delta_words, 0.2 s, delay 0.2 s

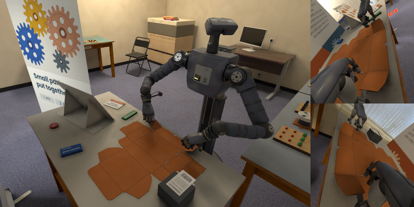R -10 717 1010, 1 100 -10, 23 -10 -97, 31, tips 14 15 107, 16 78 108, 6 44 74, -10 40 66, -22 39 60. L 219 717 770, -10 99 2, 95 10 -29, 30, tips 14 -15 107, 16 -77 108, 6 -44 74, -10 -40 66, -22 -39 59. Base. Camera 1559, 1 49 87, 100 -3 0

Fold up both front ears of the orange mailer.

R right 24 up 22 near 23 tipright 1 close 4t505503498i500500500m500500500r500500500l500500500 L left 22 up 22 away 24 tipaway 1 close 4t505496498i499500500m500500500r500500500l500500500 B500500500
